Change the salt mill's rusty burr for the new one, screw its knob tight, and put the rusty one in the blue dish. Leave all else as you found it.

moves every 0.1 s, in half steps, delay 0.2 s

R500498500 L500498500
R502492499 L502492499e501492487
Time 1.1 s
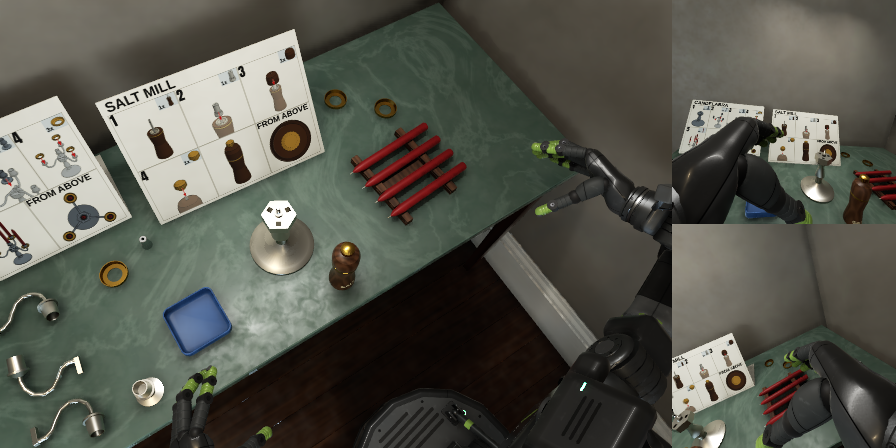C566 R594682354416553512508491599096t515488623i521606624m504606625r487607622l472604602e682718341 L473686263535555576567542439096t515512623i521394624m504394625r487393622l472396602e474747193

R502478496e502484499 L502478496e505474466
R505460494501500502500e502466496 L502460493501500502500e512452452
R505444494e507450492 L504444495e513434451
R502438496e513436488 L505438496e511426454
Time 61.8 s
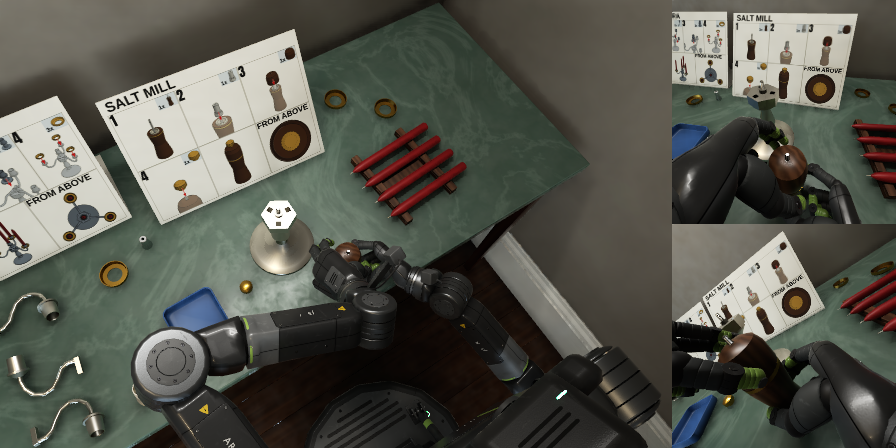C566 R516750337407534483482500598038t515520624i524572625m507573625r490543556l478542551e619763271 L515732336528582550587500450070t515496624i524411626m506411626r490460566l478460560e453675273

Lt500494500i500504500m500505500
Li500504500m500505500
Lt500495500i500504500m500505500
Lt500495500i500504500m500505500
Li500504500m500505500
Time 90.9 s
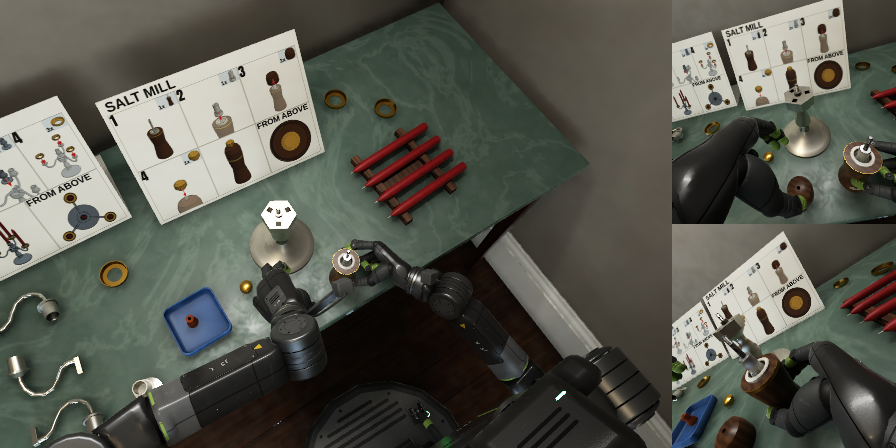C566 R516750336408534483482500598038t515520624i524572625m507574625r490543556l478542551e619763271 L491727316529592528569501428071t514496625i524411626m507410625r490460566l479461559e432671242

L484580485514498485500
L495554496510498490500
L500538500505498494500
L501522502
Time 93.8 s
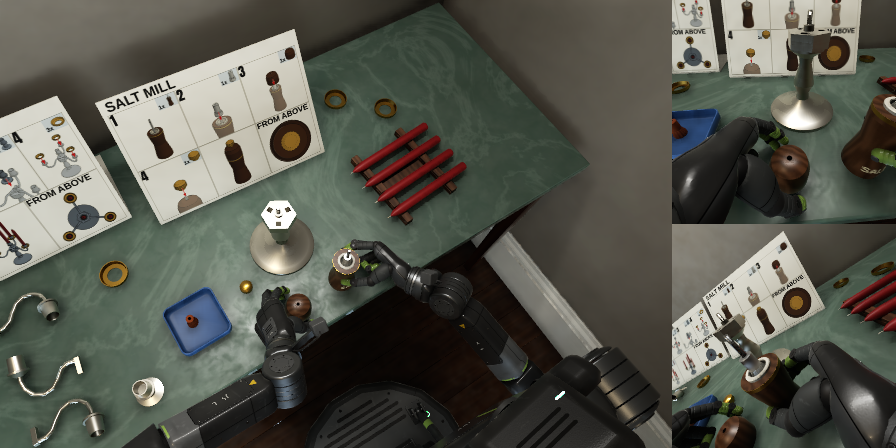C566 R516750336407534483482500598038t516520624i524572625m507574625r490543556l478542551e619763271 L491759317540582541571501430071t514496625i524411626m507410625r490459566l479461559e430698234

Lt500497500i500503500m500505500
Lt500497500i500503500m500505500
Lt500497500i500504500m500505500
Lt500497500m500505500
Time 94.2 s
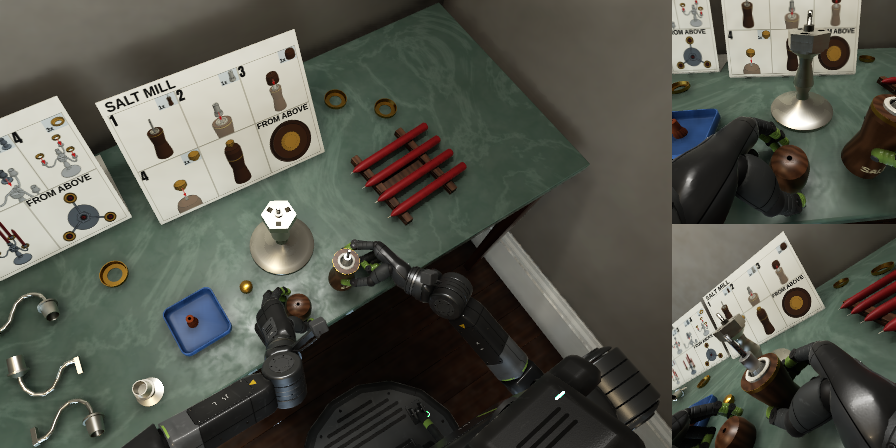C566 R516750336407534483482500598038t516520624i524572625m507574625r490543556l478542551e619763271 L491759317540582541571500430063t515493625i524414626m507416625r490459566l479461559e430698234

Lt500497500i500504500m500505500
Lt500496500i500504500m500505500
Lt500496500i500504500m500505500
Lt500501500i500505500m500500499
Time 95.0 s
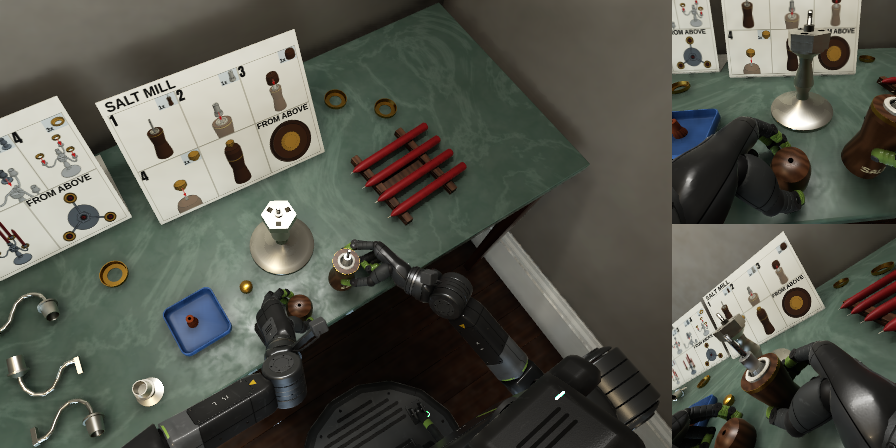C566 R516750336407534483482500598038t516520624i524572625m507574625r490543556l478542551e619763271 L491759317540582541571501430052t515491625i524424626m507423625r490459566l479461559e430698234

Lt501481498i499506499m500508499r500500497l500500497
L501496502t501481498i499508499l501500497
L501484502t501481498i499511499m499509498r500500497
L501468502i499511498m499510498r500500497l501499498
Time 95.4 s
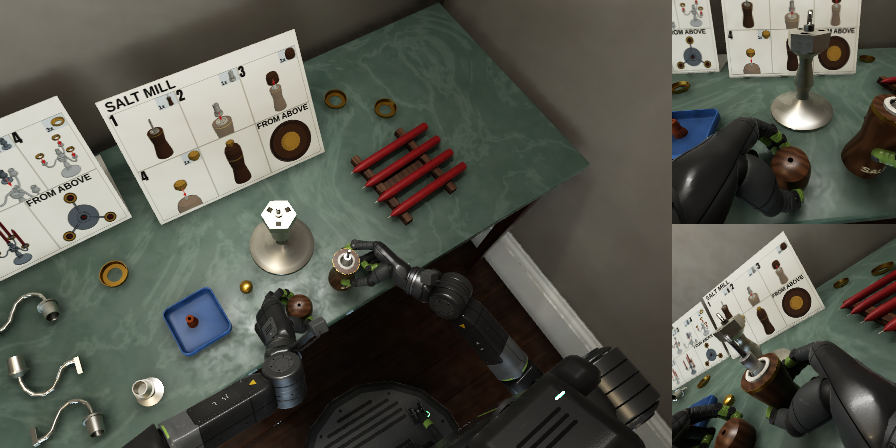C566 R516750336407534483482500598038t516520624i524572625m507574625r490543556l478542551e619763271 L491759317540582541571500430049t515488624i524424626m507424625r490459564l479461558e430698234

L501450502l500500498e494468499
L504436502m500509498r500500497l500500498e494458502
L508418504l500500498e495448506
L513404508e499444513
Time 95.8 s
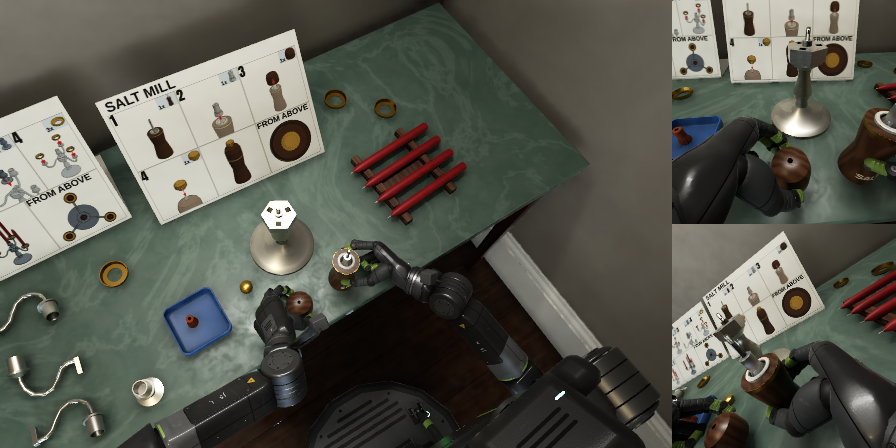C566 R516750336407534483482500598038t516520624i524572625m507574625r490543556l478542551e619763271 L491752317540582541571501430048t515488624i524425625m506425625r490460561l479460555e430695234

L521396515r500499497l500499498e501438522
L528394521e505436531
L537400527e516436545
L544402532r499499499l500499499e521438552
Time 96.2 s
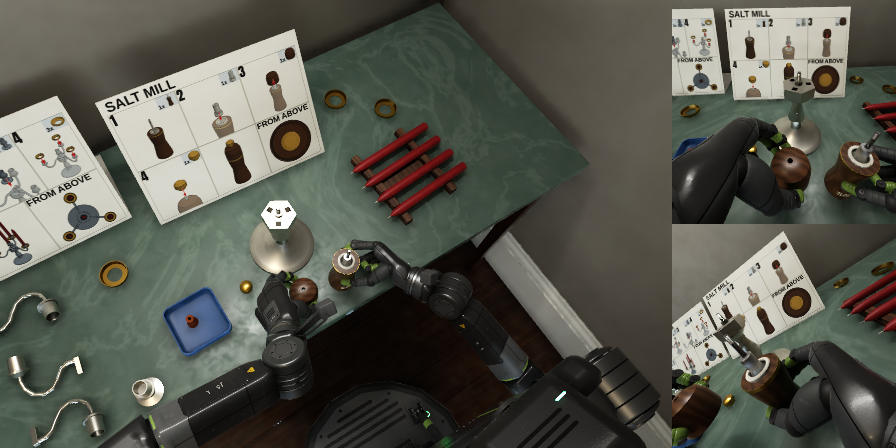C566 R516750336407534483482500598038t516520624i524572625m507574625r490543556l478542551e619763271 L494734319540582541571501430048t515488624i524425625m506425625r490459558l479460553e429684236

L552410541e533442565
L559424546e541450572
L564438550r500499499e549456576
L563460548e547468570
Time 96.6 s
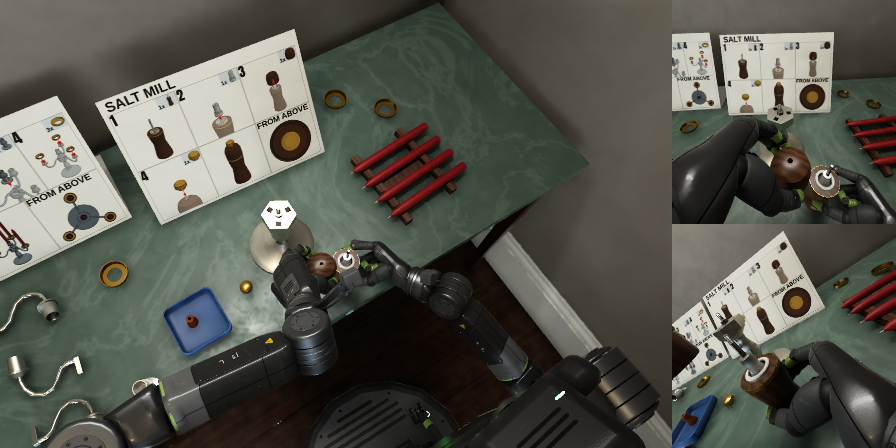C566 R516750336407534483482500598038t516520624i524572625m507574625r490543556l478542551e619763271 L503716326540582541571500430048t515488624i524425625m506425625r490458557l478459551e434673246

L548484539
L533506525
L516518511
L504522502
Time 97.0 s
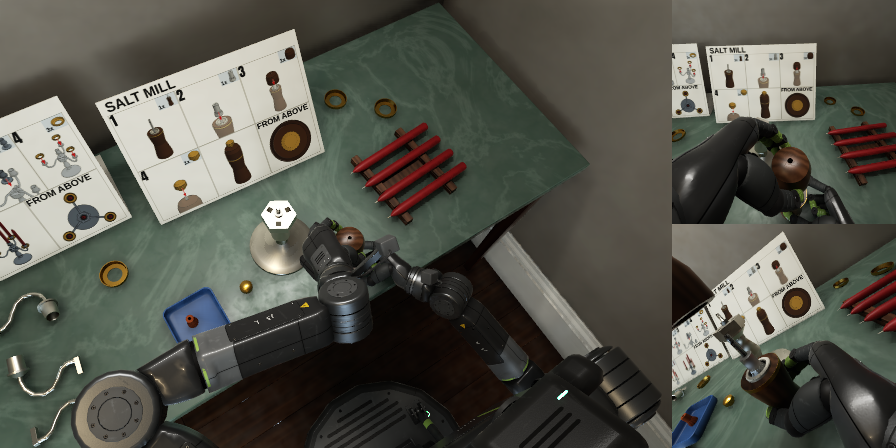C566 R516750337407534483482500598038t516520624i524572625m507574625r490543556l478542551e619762271 L514709335540582541571500430048t515488624i524425625m506425625r490457556l478458551e443666260

L499520498
L499514498
L502506499
L502502499
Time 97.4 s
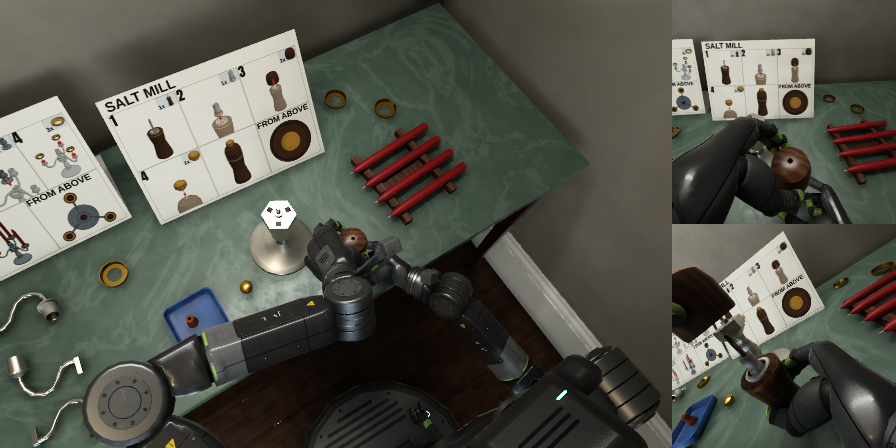C566 R516750336407534483482500598038t516520624i524572625m507574625r490543556l478542551e619763271 L515713336540582541571500430048t515488624i524425625m506425625r490457556l478458551e444669262

hold
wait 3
L499498498
hold
hold
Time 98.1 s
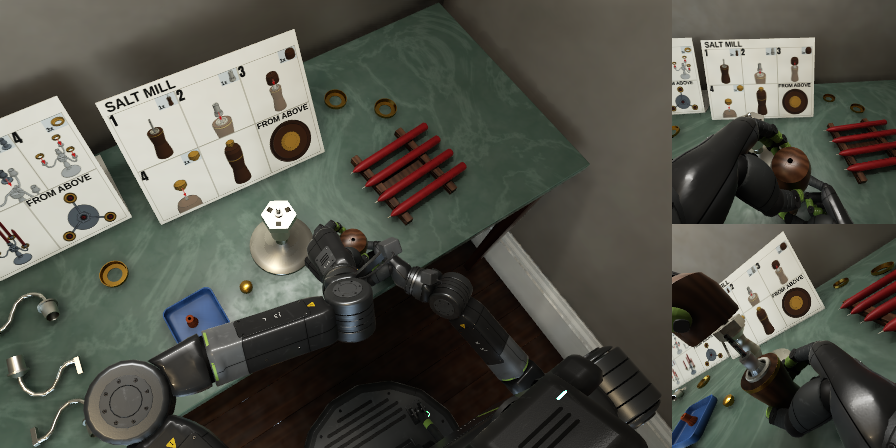C566 R516750337407534483482500598038t516520624i524572625m507574625r490543556l478542551e619762271 L515714336540582541571500430048t515488624i524425625m506425625r490457556l478458551e444669263

L500498497
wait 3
L500502500
L498506501
L497508500
L496508501
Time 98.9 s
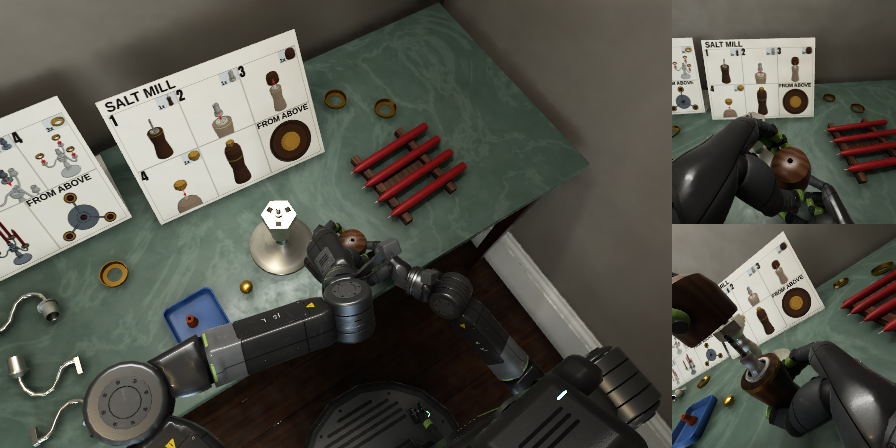C566 R516750337407534483482500598038t516520624i524572625m507574625r490543556l478542551e619762271 L515714335540582541571500430048t515488624i524425625m506425625r490457556l478458551e444670262

L497510500
L500516500
L502522499
L502528499
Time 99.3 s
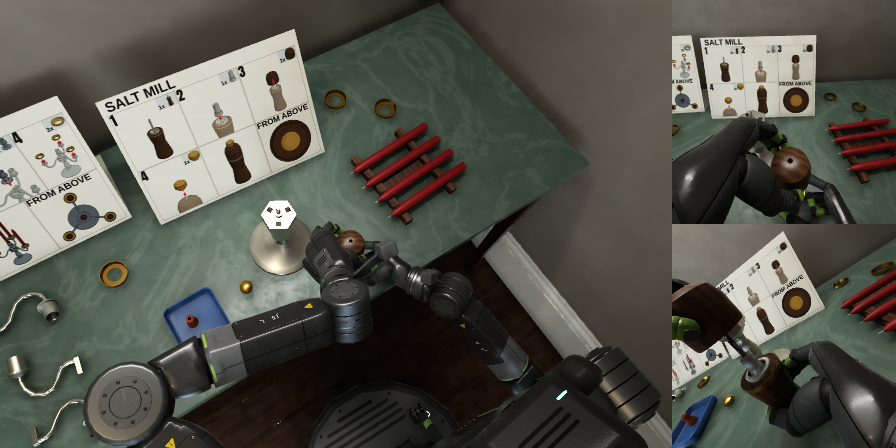C566 R516750336407534483482500598038t516520624i524572625m507574625r490543556l478542551e619762271 L514717336540582541571500430048t515488624i524425625m506425625r490457556l478458551e444671262

L502530499e501514504
L502532499e501514504
L502530499e500516503
L499530498e502520503
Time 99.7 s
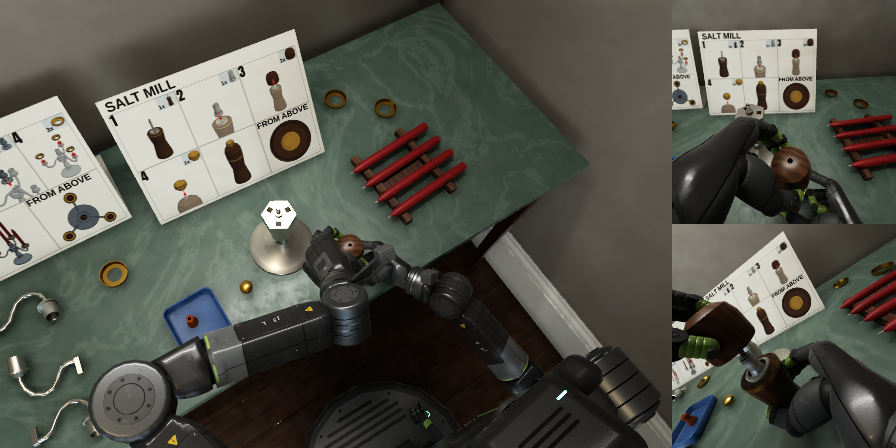C566 R516750337407534483482500598038t516520624i524572625m507574625r490543556l478542551e619763271 L514721336540582541571500430048t515488624i524425625m506425625r490457556l478458551e444674263

L499524498
L499518498
hold
Li499509499m500509497
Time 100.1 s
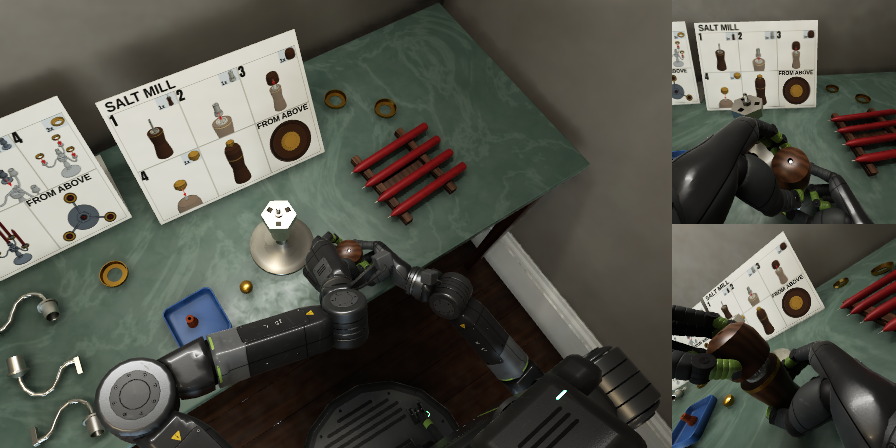C566 R516750336407534483482500598038t516520624i525572625m507574625r490543556l478542551e619763271 L514728336540582541571500430048t515488624i524425625m506425625r490457556l478458551e444678264

hold
hold
L500498500501500504500
L500500500502500509500
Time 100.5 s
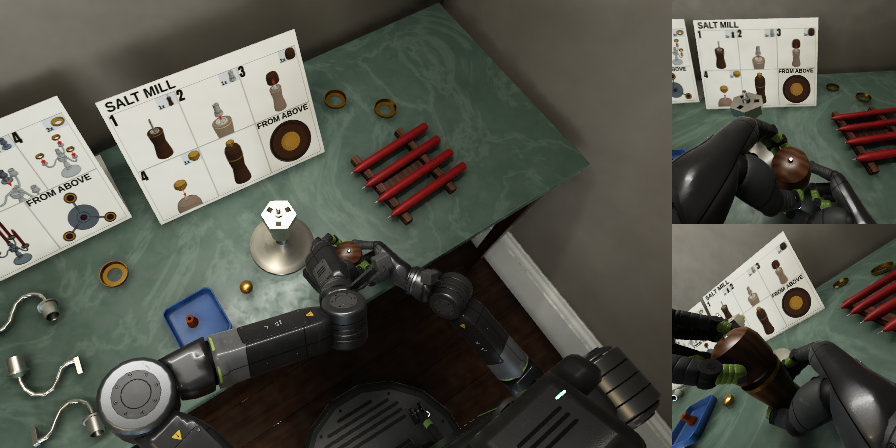C566 R516750337407534483482500598038t516520624i524572625m507574625r490543556l478542551e619763271 L514729336540582541571500430048t515488624i524425626m506426625r490457556l478458551e444679264

L500504500
L500508497
L500510497498500501500
L502510499
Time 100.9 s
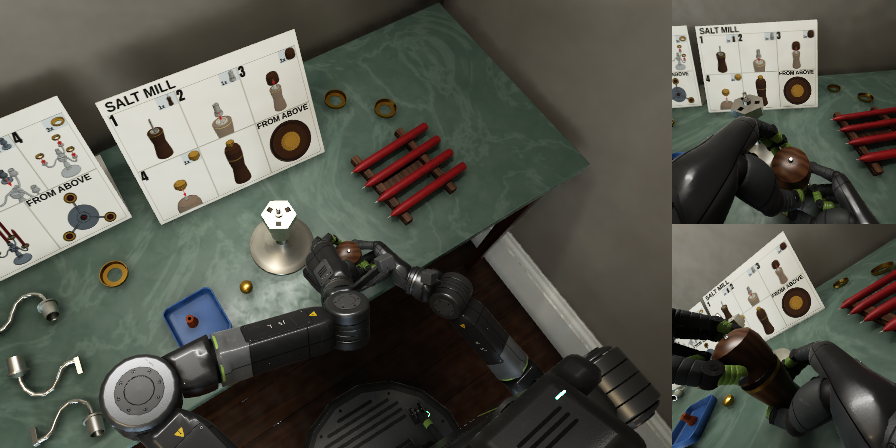C566 R516750337407534483482500598038t516520624i524572625m507574625r490543556l478542551e619763271 L514730336537583541571503430048t515488624i524425626m506426625r490457556l478458551e445678265

hold
Lt499481497
L500504500
hold
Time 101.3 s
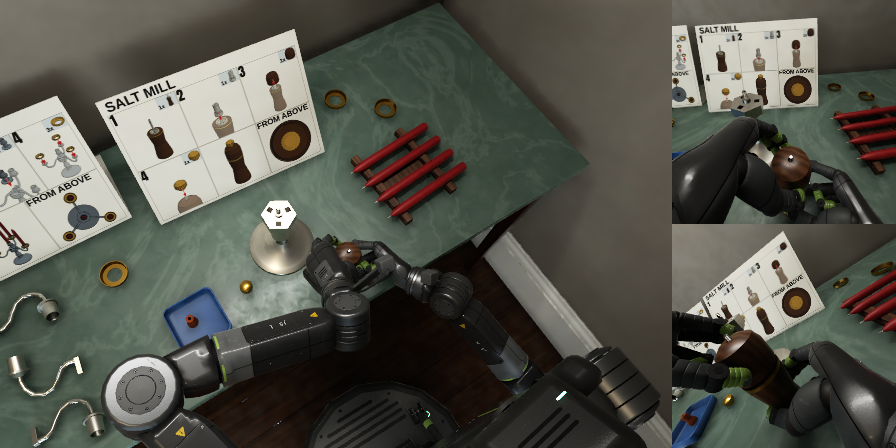C566 R516750336407534483482500598038t516520624i524572625m507574625r490543556l478542551e619763271 L514731336536584541571503430048t516488625i524425626m506426625r490457556l478458551e445679265

hold
Lt499490499i499505499m500504498
L500500500500498500500t500500501i500501500m500501500
Lt500501500i500499500m500499500
L502500499500498500500t500501500i500498500m500498500
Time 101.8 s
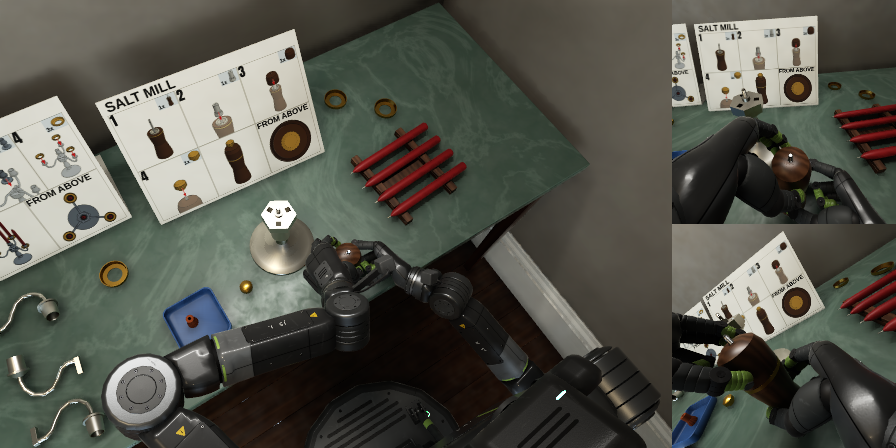C566 R516750336407534483482500598038t516520624i524572625m507574625r490543556l478542551e619763271 L514732336536584541571503430049t516489624i524424626m506425625r490457556l478458551e445679265

L502500499501498502500t500501500i500497500m500498500
L502498499t500502500i500497500m500497500
L500490500500498500500t500506500i500491500m500491501r500500503l500501502
L500478500t500504500r500501504l501502505
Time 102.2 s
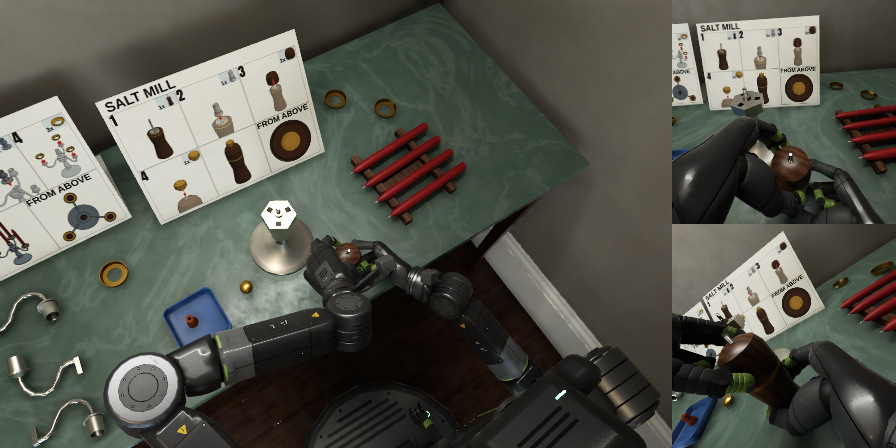C566 R516750336407534483482500598038t516520624i524572625m507574625r490543556l478542551e619763271 L514732336535584542572504431054t516491625i524422626m506423625r490457556l478458551e445680265

L500462500t499501500m500493500r500502507l500501504e502474499
L500452497t499498500e499466496
L500444497r500499503l500500502e497460492
L498444497r500500502
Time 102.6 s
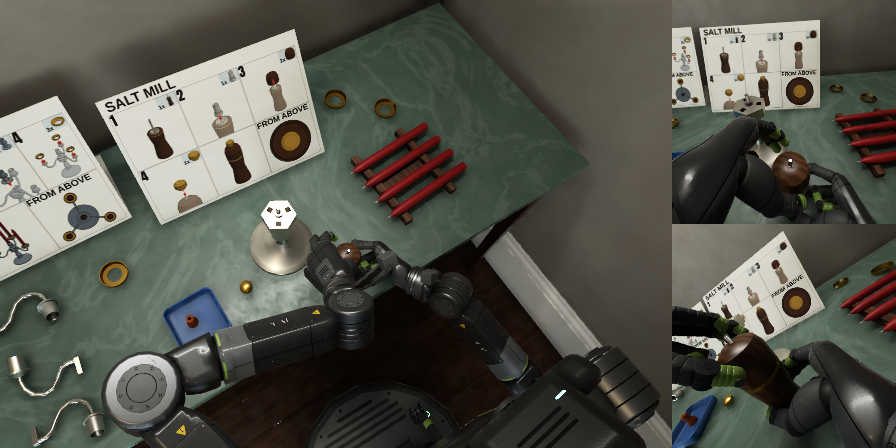C566 R516750337407534483482500598038t516520624i524572625m507574625r490543556l478542551e619763271 L514727336535584542573503432066t515495625i524414626m506414625r490459562l478460555e445678266

L485450496497498502500r500500502
L466460495491496504500l500500502
L438474491484494509500r500500502
L414488489480492510500r500501501e474474455
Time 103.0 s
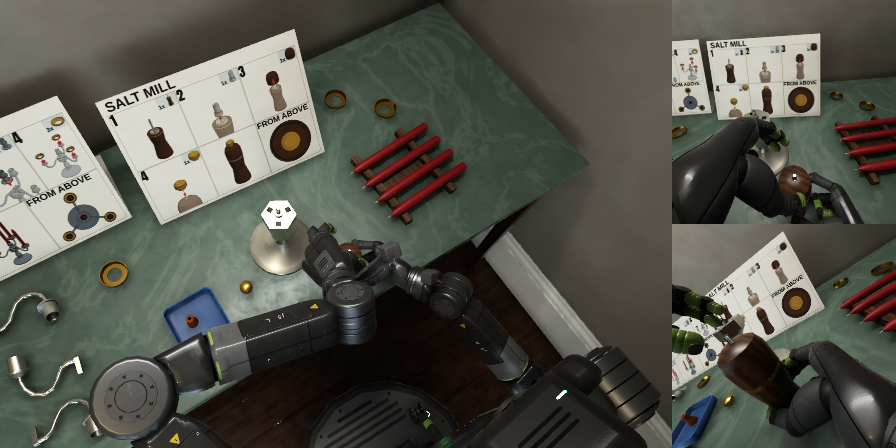C566 R516750337407534483482500598038t516520624i524572625m507574625r490543556l478542551e619763271 L512717335534585541573503432065t515493625i524413626m506414625r490459565l478460557e445671264

L399506485477490512500e472482451
L395520483477490512500e473492453
L398534483478490514500l501501501e476502461
L402544485479490515500
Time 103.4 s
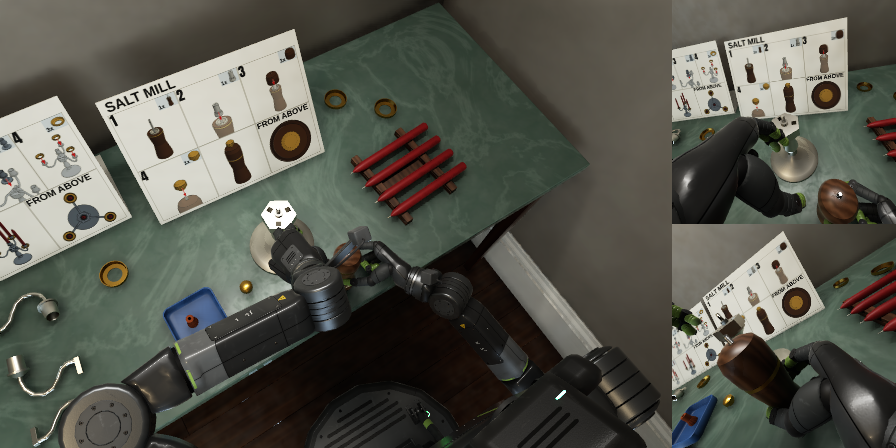C566 R516750336407534483482500598038t516520624i524572625m507574625r490543556l478542551e619763271 L495717333526592530577499436065t515493625i524413626m506414625r490460566l478460559e440666256

L409556488477488517500
L416564487477488517500
L428578491477488517500
L442586493479488515500e507524520
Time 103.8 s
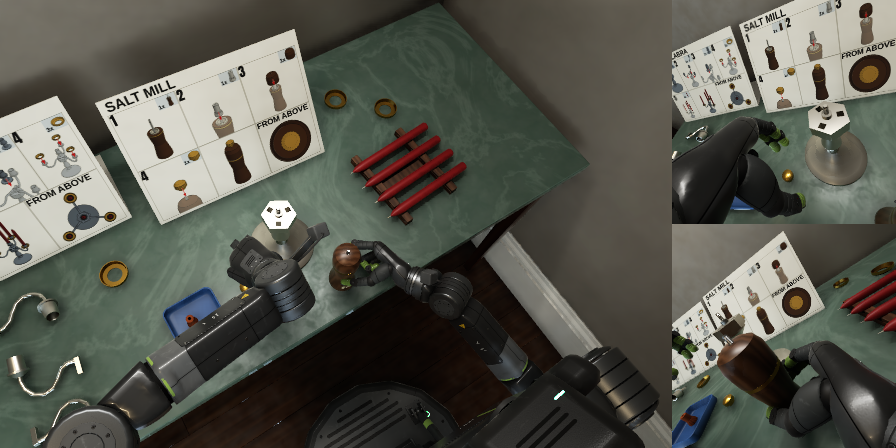C566 R516750336408534483482500598038t516520624i524572625m507574625r490543556l478542551e619763271 L476726330515597518582498442065t515493625i524413626m506414625r490460566l479461560e436667249

Re500498500 L462584496481490514500
L478570497487492512500
L490554497490494510500
L497528500495496506500
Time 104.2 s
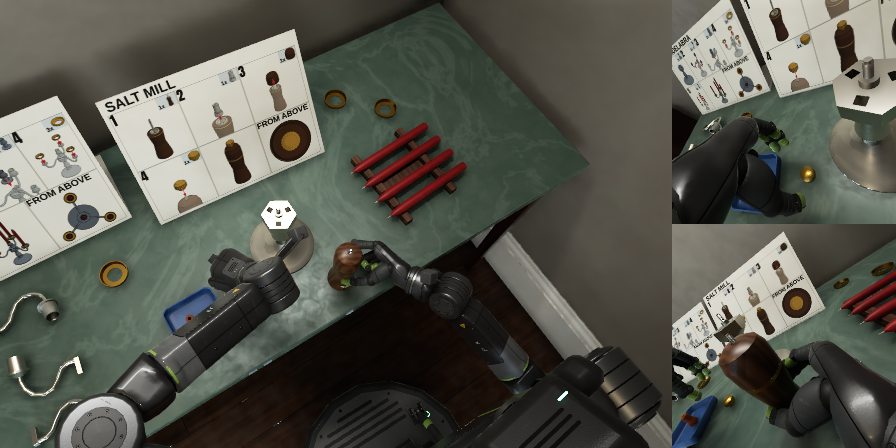C566 R516750336407534483482500598038t516520624i525572625m507574625r490543556l478542551e619762271 L464743328504600505586499448065t515493625i524413626m506414625r490460566l479461560e436672252

L501518502
L502514499498498501500
L502506499498500501500
hold
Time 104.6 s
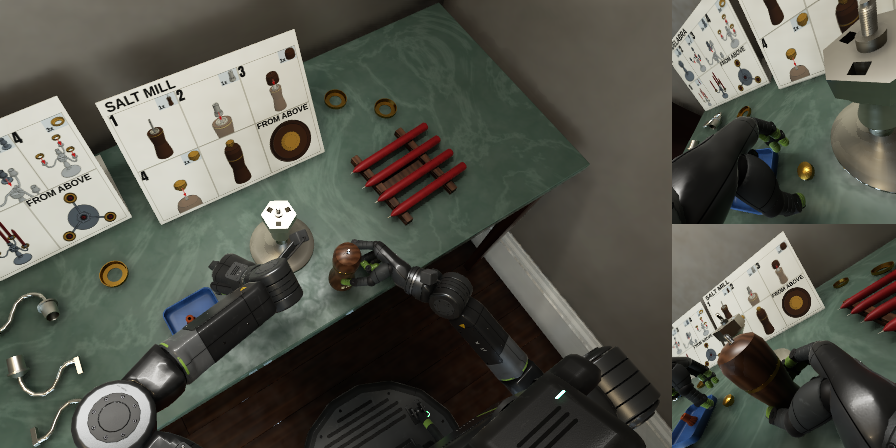C566 R516750337407534483482500598038t516520624i524572625m507574625r490543556l478542551e619763271 L463750328501600501587500450065t515493625i524413626m506414625r490460566l479461560e438677255

hold
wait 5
L501504502t500495500i500504500m500506500
L502514503t500489500i500510500m500511500e506502508
L502524506t500489500i500511500m500512500
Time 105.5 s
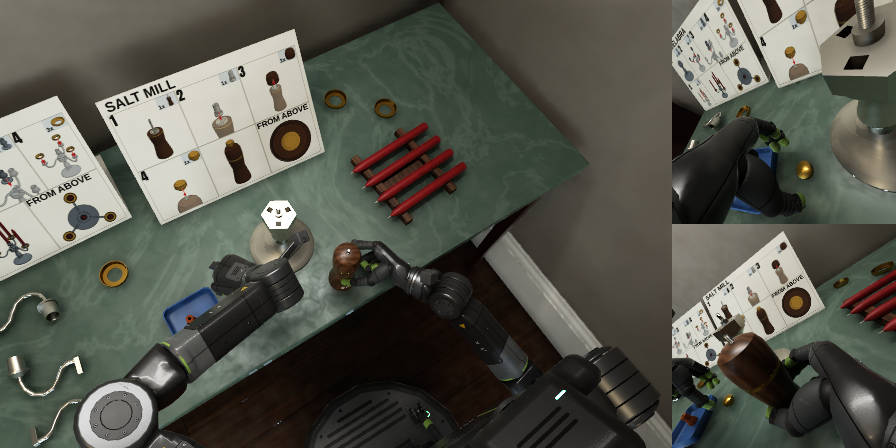C566 R516750336407534483482500598038t516520624i524572625m507574625r490543556l478542551e619763271 L464750328500600500587500450065t515493625i524413626m506414625r490460566l479461560e438677256

L503528508t500490500i500510500m500505500
L502534503t500497500m500504500
L501534502t500497500
L502530499i500503500
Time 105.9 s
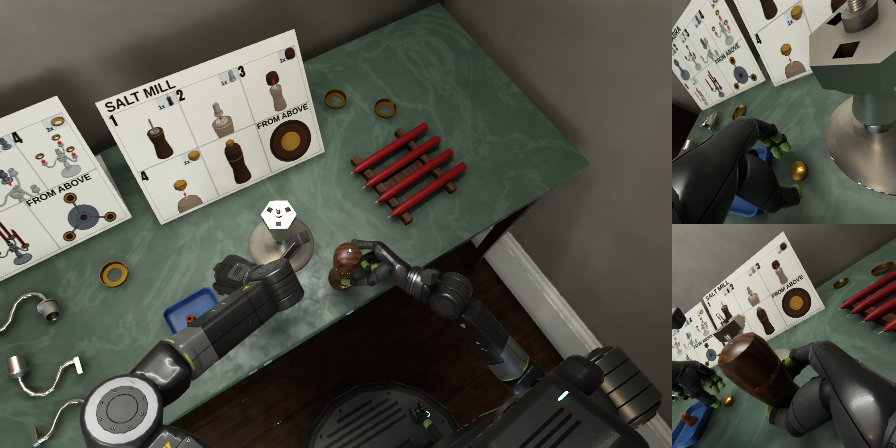C566 R516750337407534483482500598038t516520624i524572625m507574625r490543556l478542551e619762271 L464753329500600500587500450044t515483625i524423626m506425625r490460566l479461560e440679258

L502520499t500492499i499505499m500504499r500499498l500500498
L502510499t500499500i500500499m500501500r500499500l500499500
Li500498500l500500501
Lr500500501l500500501
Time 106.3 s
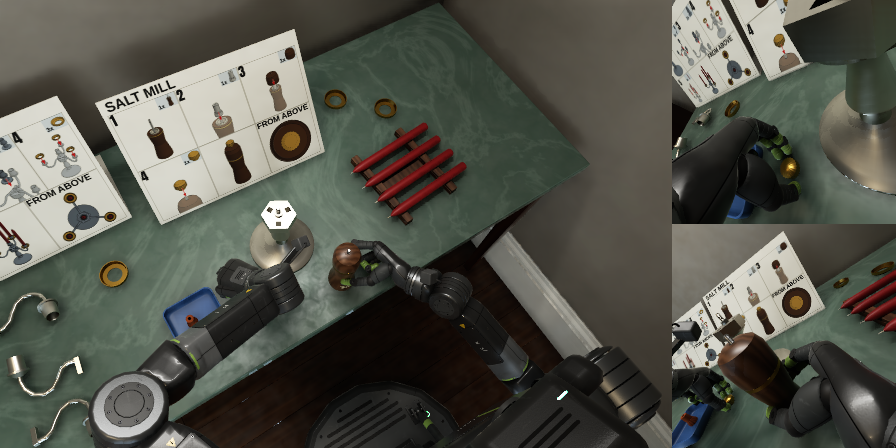C566 R516750337407534483482500598038t516520624i525572625m507574625r490543556l478542551e619762271 L464760329500600500587500450035t515478624i524429626m506428625r490460566l479461559e440683259

hold
hold
Lt500494500i500506500m500505500
Lt500488500i500512500m500511500
Lt500495499i500502499m500501499
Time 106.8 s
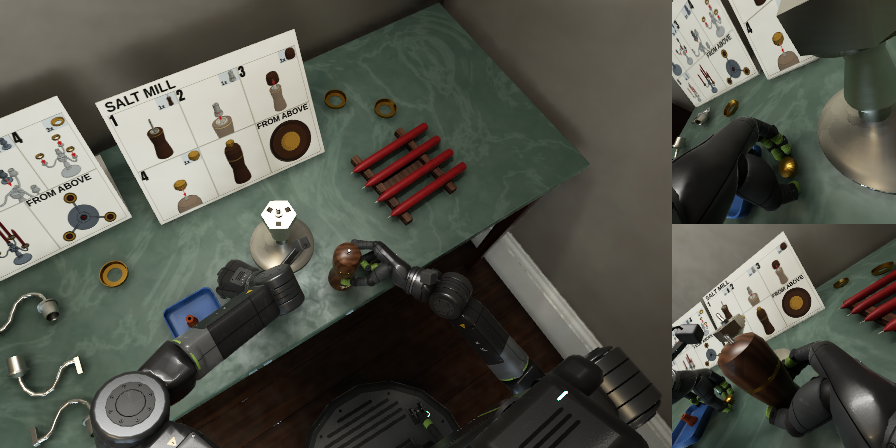C566 R516750337407534483482500598038t516520624i525572625m507574625r490543556l478542551e619762271 L464761329500600500587500450036t515479625i524427626m506428625r490460566l478461560e440683259

Lt501491498i499504499m500503499r500500498l500500498
Lt500498499i500503499m500501500r500501500l501500500
Lt500494499i500507500m500505500r500500499l501500499
Lt501490498i499509499m500506499r500500497l500499498
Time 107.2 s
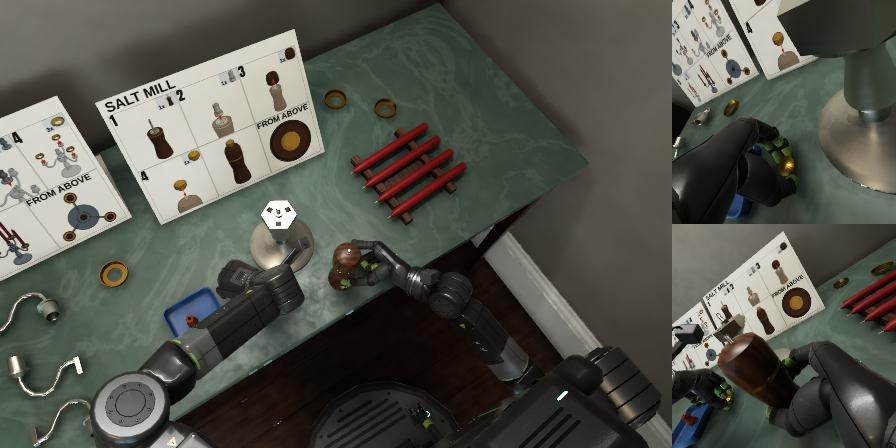C566 R516750337407534483482500598038t516520624i525572625m507574625r490543556l478542551e619762271 L464761329500600500587500450023t515471624i524433625m506433624r490460566l478461559e440683259

Lt501487496i499508498m500506498l500500497
L502490499t502486496r500500497
L502476499r500500497l501499498
L503456500501496502500i498508498l501499498e500472500
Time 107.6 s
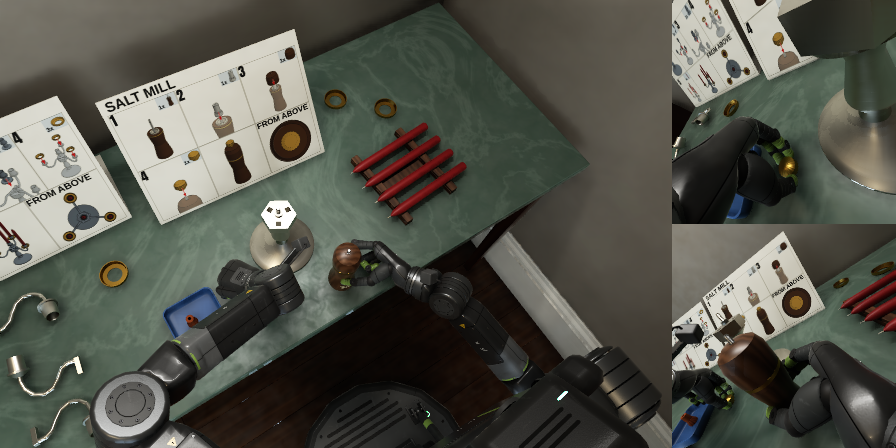C566 R516750337407534483482500598038t516520624i525572625m507574625r490543556l478542551e619762271 L464761329500600500587500450019t515470624i524436626m507436625r490460562l479460556e440683259

L504440499501488502500r500500497l501499498e505464506
L511420502500480500500r500499497l500500498
L521402502500474500500
L534392505500470500500r500499498l500500498
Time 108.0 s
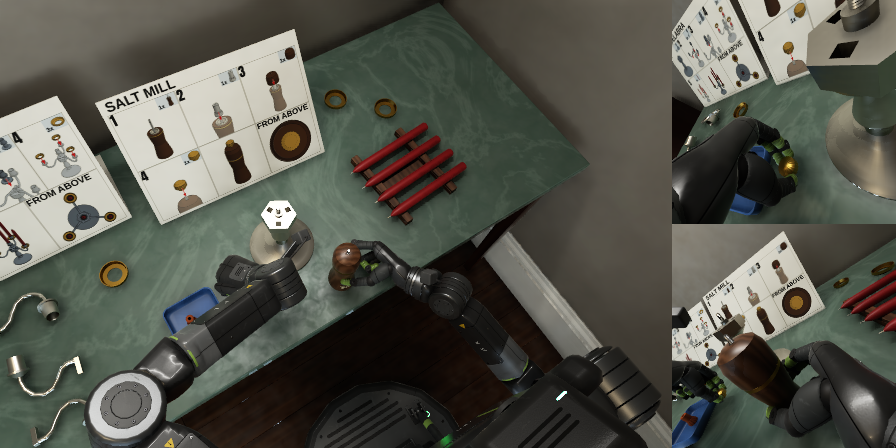C566 R516750336407534483482500598038t516520624i525572625m507574625r490543556l478542551e619762271 L464752329500600501589501455019t515470624i524436626m507436625r490460559l479460554e440679259

L549392506498470501500e538446539
L563396508497468500500e549440546
L574402510500468500500t502487497r499499499l500499499e567422550
L586416511500468500500e582414551
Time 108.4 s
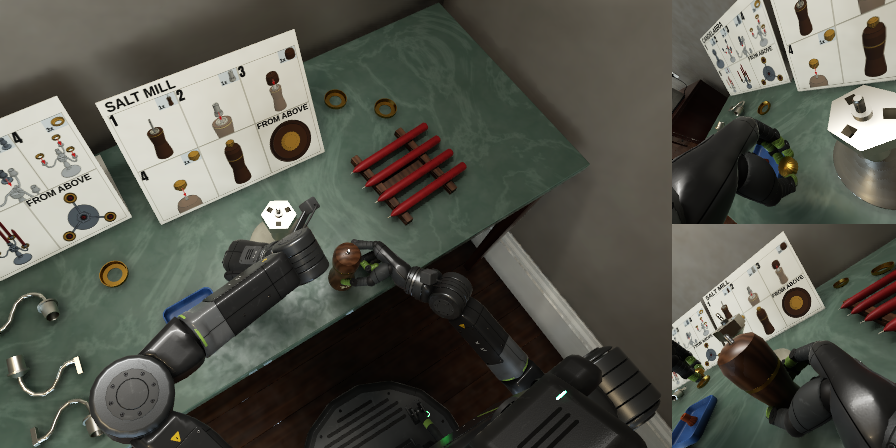C566 R516750337407534483482500598038t516520624i525572625m507574625r490543556l478542551e619762271 L471732330500600501596500473019t515470624i524436626m507436625r491459557l479460552e444670263

L592422514500468500500e598414552
Rm499485496 L602434514497468500500e610420548
L605446514500468500500e612440544
L608460515500470500500e603480548
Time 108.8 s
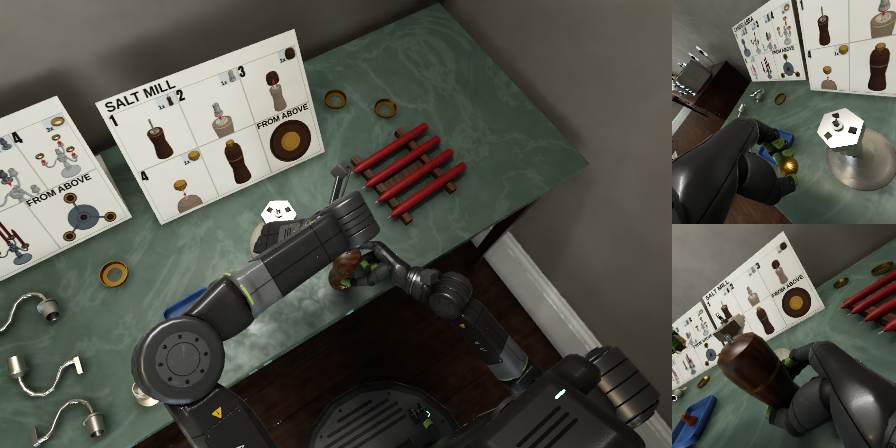C566 R516750337407534483482500598038t516520624i525572625m507574625r490543556l478542551e619763271 L488716333500600500600500495019t515470624i524436626m507436625r490458556l478459551e460654273

L605478514500472500500e585528554
L591496512500476500500e570542548
L566516509500480500500e555536534
L538524504502486499500e535524521
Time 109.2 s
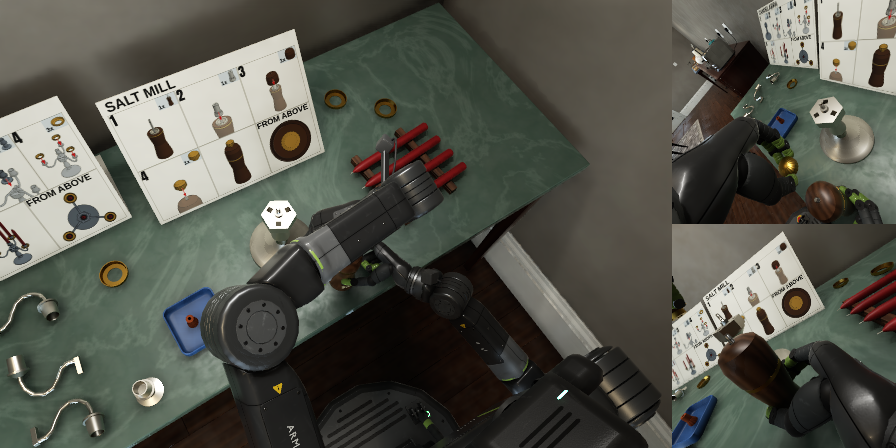C566 R516750337407534483482500598038t516520624i525572625m507574625r490543556l478542551e619763271 L509709336500600500599501515019t515470624i524436626m507436625r490458556l478459551e480649282

L514524499
L500520497
L498518497
L499512498
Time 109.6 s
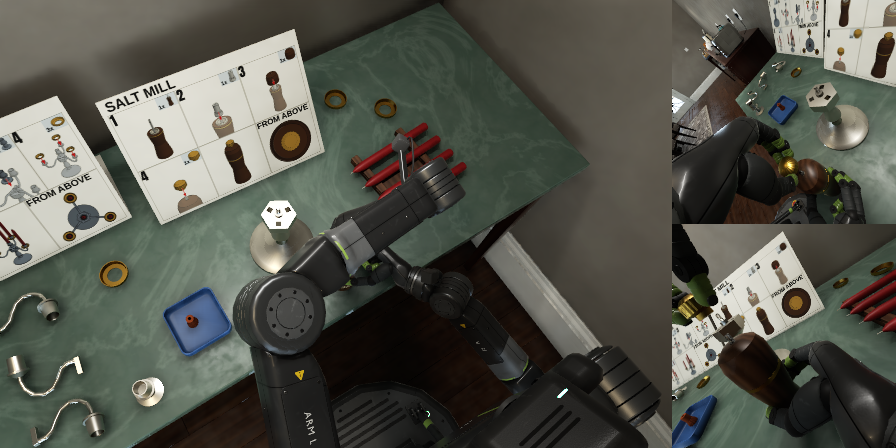C566 R516750337407534483482500598038t516520624i525572625m507574625r490543556l478542551e619763271 L516714337500600500597500524019t515470624i524436626m507436625r490458556l478459551e488655287

hold
L499498498500500500500
hold
hold
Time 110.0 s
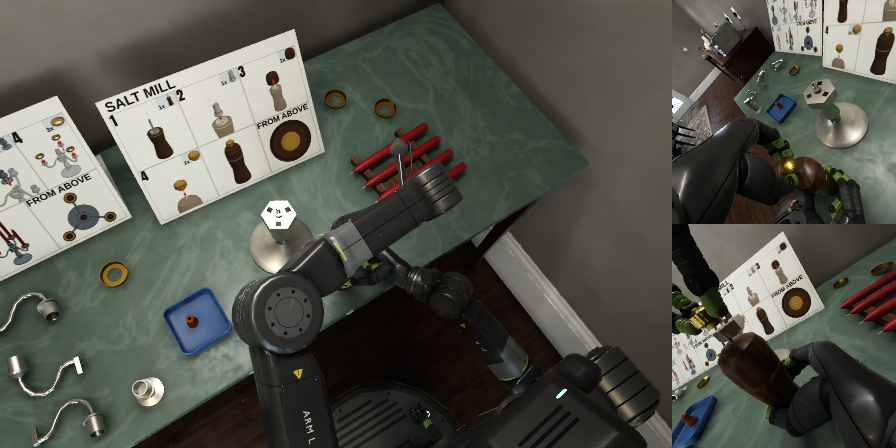C566 R516750337407534483482500598038t516520624i525572625m507574625r490543556l478542551e619763271 L516716337500600500597500523019t515470624i524436626m507436625r490458556l478459551e487656288

hold
hold
L496498498
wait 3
L499502496
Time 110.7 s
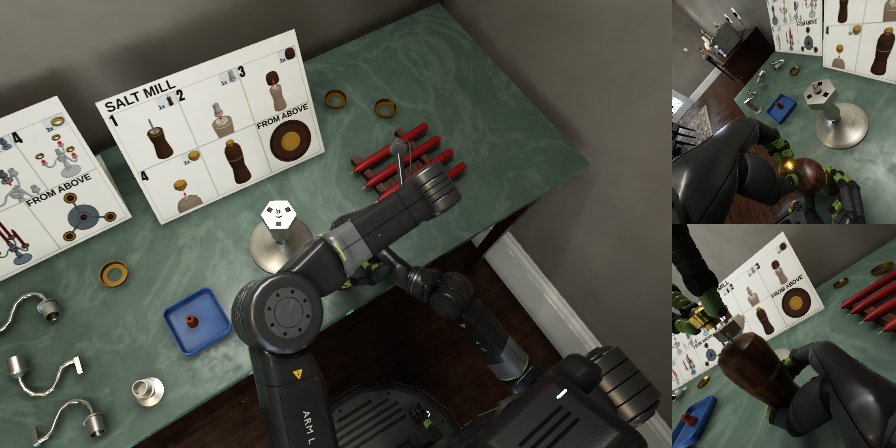C566 R516750337407534483482500598038t516520624i525572625m507574625r490543556l478542551e619763271 L516716337500600500597500523019t515470624i524436626m507436625r490458556l478459551e487656288

L500506497
L500510497
L500510497e496518505
L500510497e492520503
L500510497e494522505
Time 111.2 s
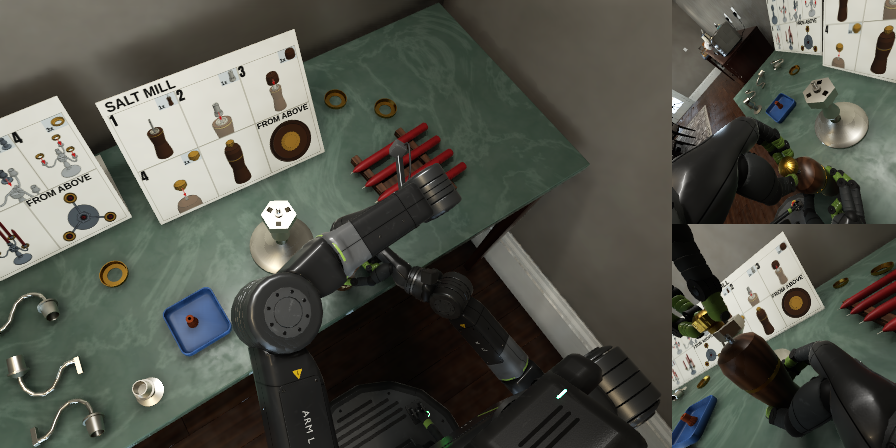C566 R516750337407534483482500598038t516520624i525572625m507574625r490543556l478542551e619763271 L516717336500600500597500523019t515470624i524436626m507436625r490458556l478459551e487657288

L499508498
L498508497
L498510497
L499508498
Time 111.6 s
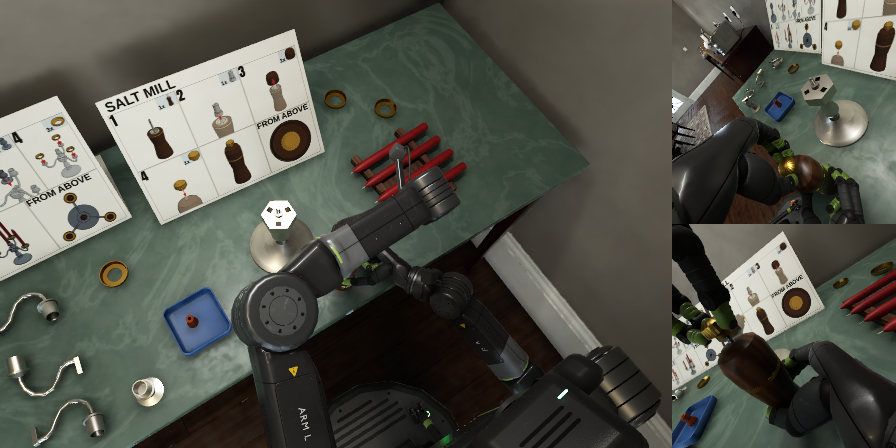C566 R516750337407534483482500598038t516520624i525572625m507574625r490543556l478542551e619762271 L516719336500600500597500523019t515470624i524436626m507436625r490458556l478459551e486661289

L499504498
L500502497
Rt503536488i497481495
hold
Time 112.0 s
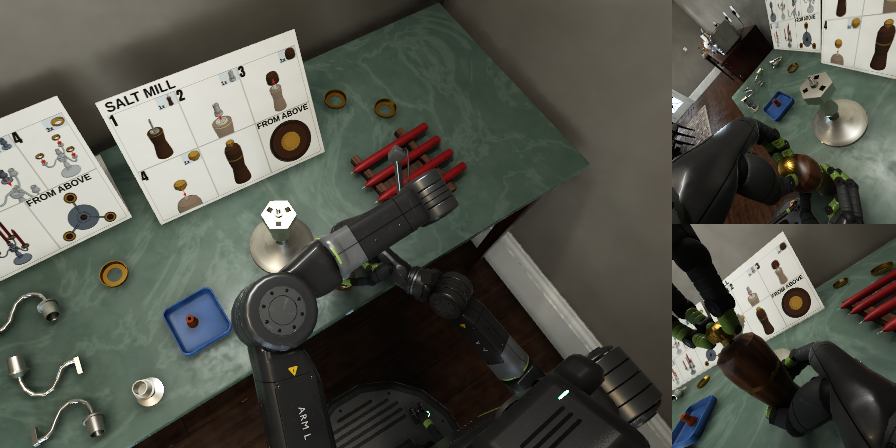C566 R516750337407534483482500598038t516520624i525572625m507574625r490543556l478542551e619762271 L516721336500600500597500523019t515470624i524436626m507436625r490458556l478459551e486662289

hold
Lt503481494i499512496m499508497r500499500
L500500497499510498500t504476491i498515495m499511496
L500500497499548498500t504475491
L498500497499590498500i497515495e442496478
L498500497500616500500r500499499e426488467
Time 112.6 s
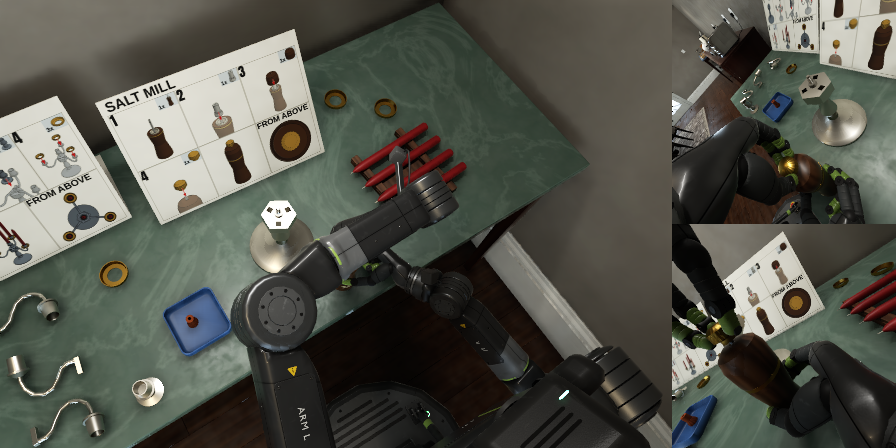C566 R516750337407534483482500598038t515520624i523572625m507574625r490543556l478542551e619762271 L516721336500600500598500519017t516469624i524436626m506438624r490457556l478459551e486661289

L496500498500622500500e418480456
L498500497500624500500t502474490
L498500497499624498500
L499502498499622498500
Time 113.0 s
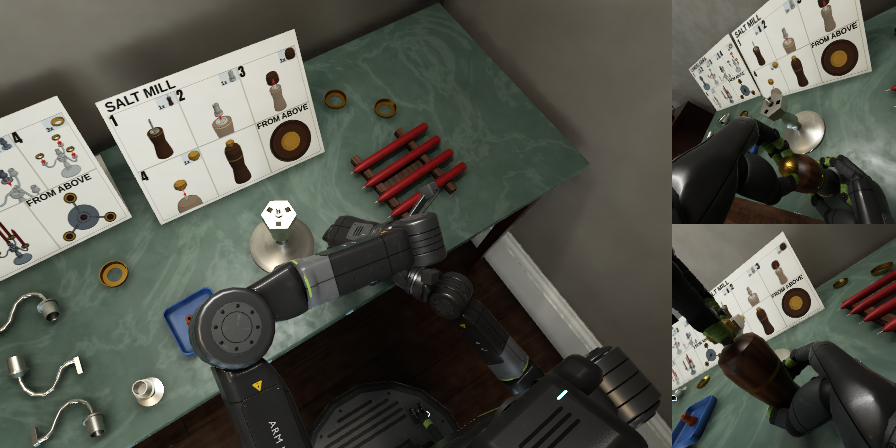C566 R516750337407534483482500598038t515520624i523572625m507574626r490543556l478542551e619763271 L516721336499600500584500445017t516470624i523436626m506438624r490457556l478459551e473659283

L497502500500622497500t501475491
L499502498500616497500
L497502500500610497500
L500500500500600500500e456530460
